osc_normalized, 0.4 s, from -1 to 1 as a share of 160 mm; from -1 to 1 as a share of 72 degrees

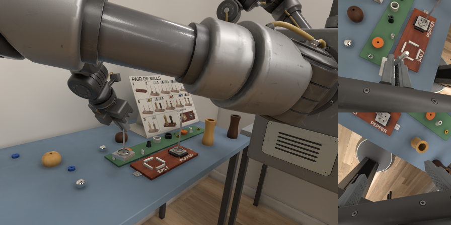R 378 -82 327, 0 0 -100, 71 -71 0, 110. L 489 250 156, 17 -62 -76, -96 -27 0, 5. Camera -19 605 392, 65 -71 -28, -72 -69 9

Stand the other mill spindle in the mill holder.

[0.000, 0.000, 0.000, 0.000, 0.000, 0.000, -1.00, -0.226, -0.104, -0.022, 0.003, -0.005, -0.141, 1.00]
